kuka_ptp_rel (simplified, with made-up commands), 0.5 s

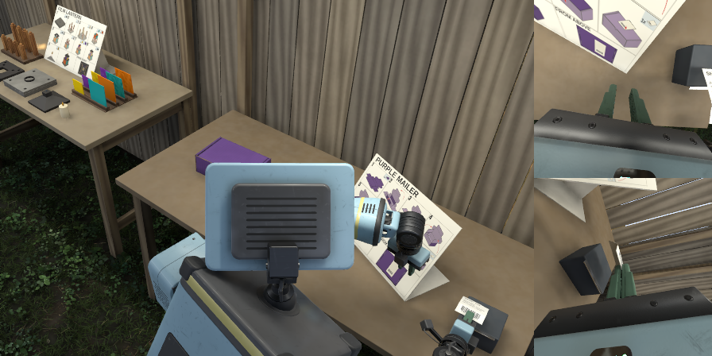R joints 98 55 -88 113 -16 -44 6, 649 -211 165, 96 25 -14, 14 2 99, 0. L joints 124 3 -89 61 79 -86 62, 647 4 174, 27 3 -96, 8 -100 -1, 24. Torso joints 378. Base. Camera -365 -495 1324, 52 58 -62, 77 -64 4

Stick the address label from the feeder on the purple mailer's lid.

R: PTP_REL {A1 3.79, A2 -12.10, A3 -0.44, A4 7.21, A5 6.43, A6 -22.43, A7 -5.36}
R: GRIP(1.3)
L: PTP_REL {A1 -0.16, A2 3.41, A3 0.24, A4 0.36, A5 -0.37, A6 -0.33, A7 1.91}
